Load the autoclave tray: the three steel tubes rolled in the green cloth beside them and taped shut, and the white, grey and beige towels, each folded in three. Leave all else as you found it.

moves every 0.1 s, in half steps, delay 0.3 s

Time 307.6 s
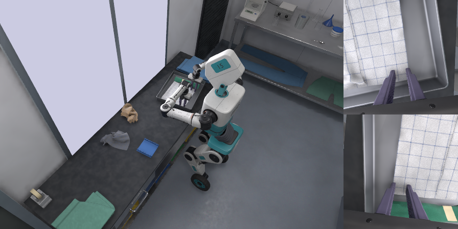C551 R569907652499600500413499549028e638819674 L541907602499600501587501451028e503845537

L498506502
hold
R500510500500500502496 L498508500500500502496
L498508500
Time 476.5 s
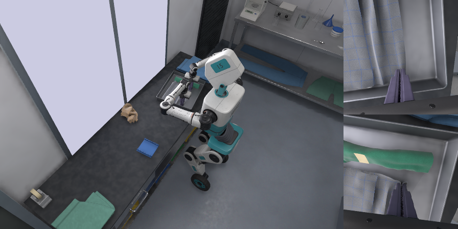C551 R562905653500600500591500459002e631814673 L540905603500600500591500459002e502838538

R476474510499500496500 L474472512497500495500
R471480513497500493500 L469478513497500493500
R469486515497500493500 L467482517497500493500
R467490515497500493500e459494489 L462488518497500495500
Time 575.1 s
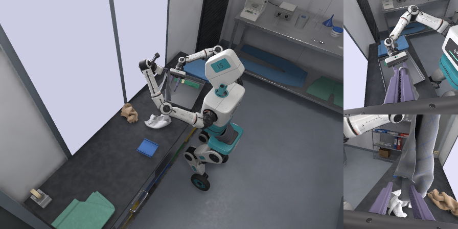C551 R513845590467539414407500536044e606799660 L500786583550564559577499436003e499798503

hold
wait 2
L504500501500504500500
L510500500500508500500
L514500500500510500500
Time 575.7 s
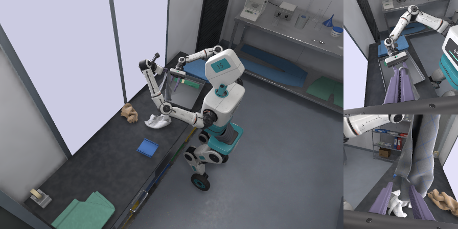C551 R513845590467539414407500536044e606799660 L500786583550564559577499436003e499798503

L514500498500510500500
L516500499500512500500
L520500499500514500500
L522500500500514500500
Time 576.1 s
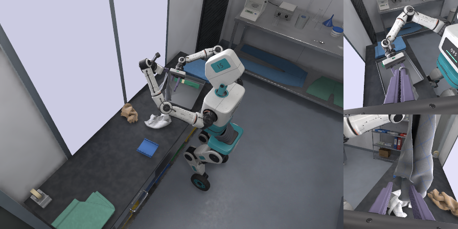C551 R513845590467539414407500536044e607799660 L502786583553564556573499432003e499798505

L521500497500516500500
L521500497500516500500e506492511
L520502499500516500500e507490507
L521500497500514500500e508486503
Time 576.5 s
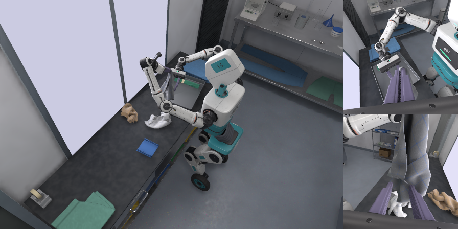C551 R513845590467539414407500536044e607799660 L506786582558564550566499425003e499797508

L521500497500514500500e508484501
L518500499500514500500e510482502
L516500499500512500500e510482500
L513500498500508500500e509484497
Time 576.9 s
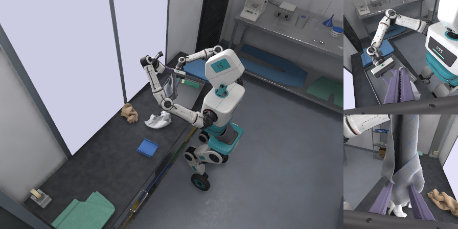C551 R513845590467539414407500536044e607799660 L511786582564564543556499417003e501795510

L510500500500506498500e506486499
L506500499500506498500e504490501
L504500499500504500500e504492501
hold
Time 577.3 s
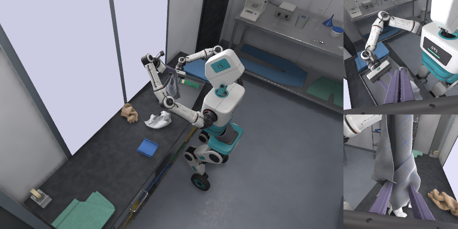C551 R513845590467539414407500536044e607799660 L514786582567564538549499413003e503791510

hold
hold
hold
hold
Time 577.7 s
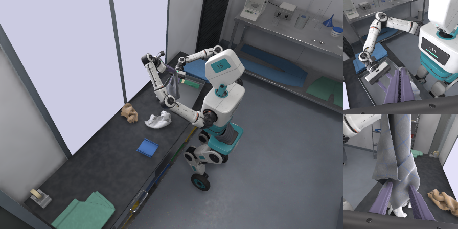C551 R513845590467539414407500536044e607799660 L515786582568564536547499412003e504790510

hold
hold
hold
hold
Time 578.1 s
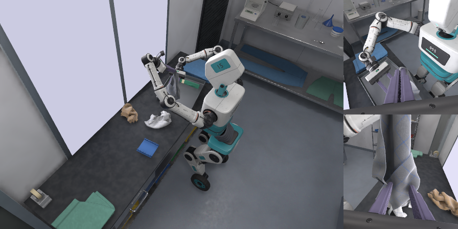C551 R513845590467539414407500536044e607799660 L515786582568564536547499412003e504790510

hold
hold
hold
hold
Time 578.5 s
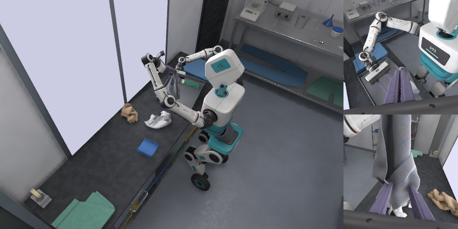C551 R513845590467539414407500536044e607799660 L515787582568564536547499412003e504790510

hold
hold
hold
hold
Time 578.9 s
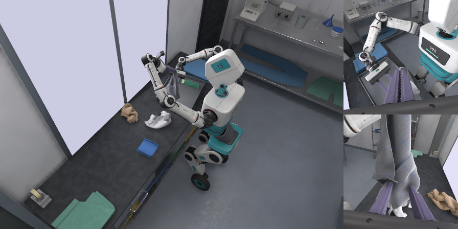C551 R513845590467539414407500536044e607799660 L515787582568564536547499412003e504790510

hold
hold
hold
hold
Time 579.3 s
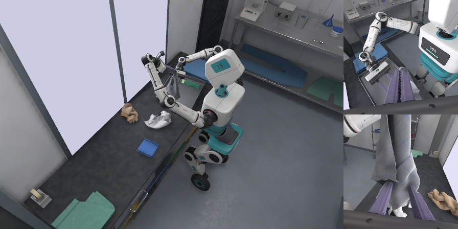C551 R513845590467539414407500536044e607799660 L515787582568564536547499412003e504790510

hold
hold
hold
hold
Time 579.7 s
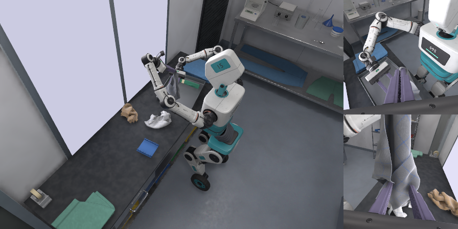C551 R513845590467539414407500536044e607799660 L515787582568564536547499412003e504790510

hold
hold
R500504500500500500503
R502510502500500500504
R505512505
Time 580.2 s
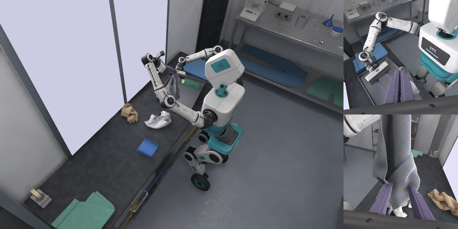C551 R513845590467539414407500536044e607799660 L515787582568564536547499412003e504790510

R505512505500500500506
R506510503
R506508503500500500508
R508504503
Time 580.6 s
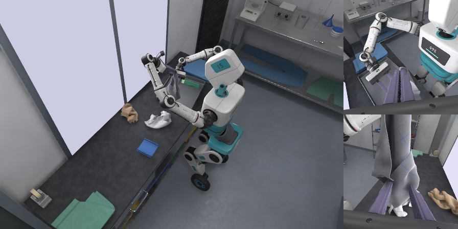C551 R513847591467539414407500536050e607800661 L515787582568564536547499412003e504790509

R510502502500498500509
R513500498500494500500
R515498496500494500508
R517498497500492500500
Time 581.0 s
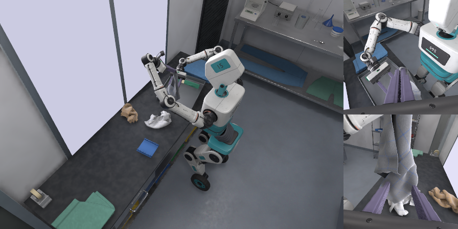C551 R515848591467539414407500536067e608801662 L515787582568564536547499412003e503790509

R519498497500492500509
R515500496500492500500
R515498494500490500508
R513498496500490500500
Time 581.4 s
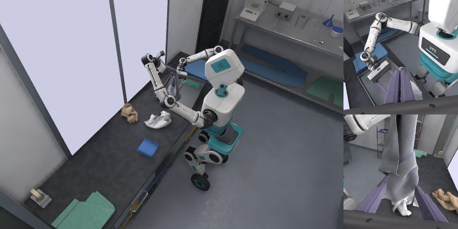C551 R518848591472539412405500531084e608801662 L515786582568564536547499412003e503790509

R511498496500490500500
R507496495500490500500
R503492494500490500495
R501486494500488500500
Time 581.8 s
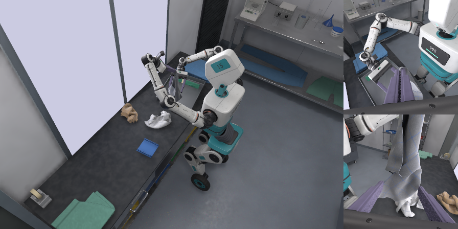C551 R521847590478539411403500524092e608801662 L515787582568564536547499412003e503790509

R501480492500488500493
R502478490500488500500
R501478492500490500500
R499478492500490500500
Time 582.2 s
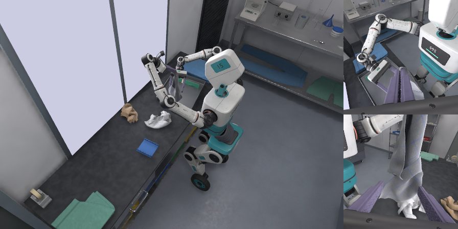C551 R522846589484539409401500517092e605802660 L515787582568564536547499412003e504790509

R499480494500490500495
R499486494
R499492496500496500500
R500494498
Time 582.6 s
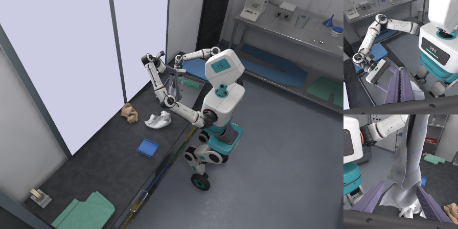C551 R522840587493539408400500508080e601801657 L515787582568564536547499412003e504790509

hold
hold
hold
hold
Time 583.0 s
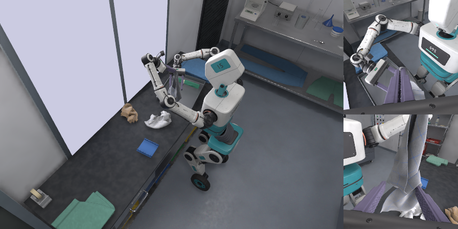C551 R522839586495540408400500505080e599800656 L515787582568564536547499412003e504790509

hold
hold
hold
hold
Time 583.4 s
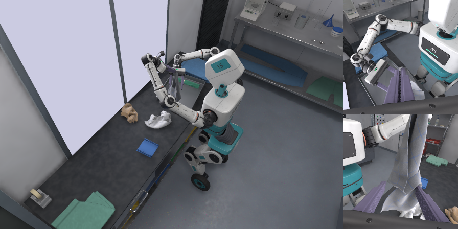C551 R522839586495540408400500505080e599800656 L515787582568564536547499412003e504790509

R498498500500500500487
R496498499500500500475
R496496499
R496496499498500500463
R496494499
R496496499500500500466
R496496499
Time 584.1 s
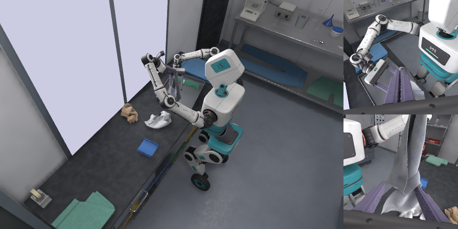C551 R521838586495539408400500505074e599800655 L515787582568564536547499412003e503790509

R498496500e497490493
Re499492496
hold
hold
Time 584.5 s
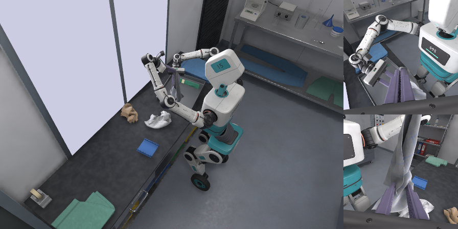C551 R520837586495539408400500505029e598800655 L515787582568564536547499412003e503790509

R500500500500500500490
hold
hold
hold
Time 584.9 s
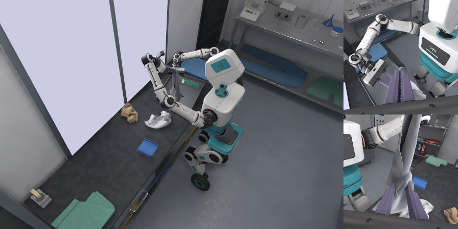C551 R520837586495539408400500505029e598799654 L515787582568564536547499412003e503790509

hold
hold
R500500500500500500490
hold
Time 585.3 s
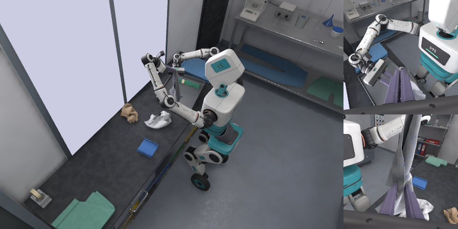C551 R520837586495539408400500505019e598799654 L515787582568564536547499412003e503790509

hold
hold
R500498500500500500495
R500498500500500500495
